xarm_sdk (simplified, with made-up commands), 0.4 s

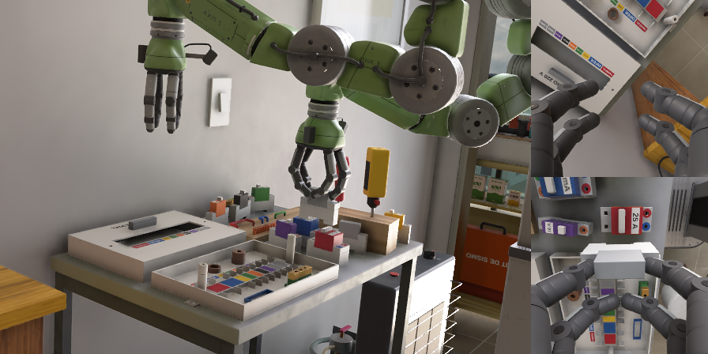R 350 52 996, 0 -1 -100, -100 -1 0, 39, tips 18 -27 146, 18 28 146, -18 8 141, -18 -7 141. L 526 310 1126, 0 0 -100, -60 80 0, 39, tips 18 27 146, 18 -28 147, -18 -28 147, -18 28 147. Base. Camera -369 1241 1313, 57 -80 -21, -80 -59 8
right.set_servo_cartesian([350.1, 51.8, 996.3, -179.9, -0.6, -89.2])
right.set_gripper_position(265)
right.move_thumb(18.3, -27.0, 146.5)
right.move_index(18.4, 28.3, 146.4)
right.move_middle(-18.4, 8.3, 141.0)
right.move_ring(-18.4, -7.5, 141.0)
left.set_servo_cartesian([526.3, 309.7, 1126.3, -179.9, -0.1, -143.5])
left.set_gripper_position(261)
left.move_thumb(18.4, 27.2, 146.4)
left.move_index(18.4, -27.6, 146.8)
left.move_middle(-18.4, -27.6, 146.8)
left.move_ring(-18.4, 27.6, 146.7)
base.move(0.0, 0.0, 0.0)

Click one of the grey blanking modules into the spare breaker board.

right.set_servo_cartesian([377.5, 125.7, 974.7, -179.7, -0.1, -89.8])
right.set_gripper_position(163)
right.move_thumb(18.3, -11.0, 142.2)
right.move_index(18.4, 6.8, 140.1)
right.move_middle(-18.4, 7.3, 140.8)
right.move_ring(-18.4, -7.0, 140.8)
left.set_servo_cartesian([525.9, 310.1, 1126.4, -179.8, -0.1, -143.5])
left.set_gripper_position(258)
left.move_thumb(18.4, 26.3, 145.8)
left.move_index(18.4, -27.3, 146.1)
left.move_middle(-18.4, -27.3, 146.1)
left.move_ring(-18.4, 27.4, 146.1)
base.move(-0.1, -0.1, 0.0)
